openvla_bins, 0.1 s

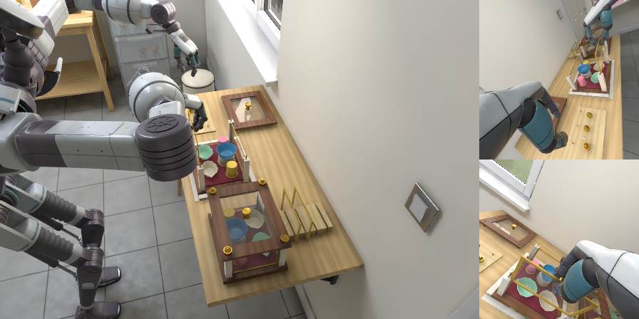R -170 -121 1324, 8 72 69, 96 -25 14, 0, tips 22 47 153, 34 67 155, 9 67 154. L -224 -385 1587, -1 72 69, -86 -36 36, 19, tips 21 -31 153, 23 -86 155, 9 -55 93. Base. Camera 1067, 1 -72 -70

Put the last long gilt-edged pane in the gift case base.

129 133 132 128 128 128 0 128 128 128 128 128 128 128 128 128 128 128 128 128 128 128 40 128 128 128 128 128 128 128 128 128 128 128 128
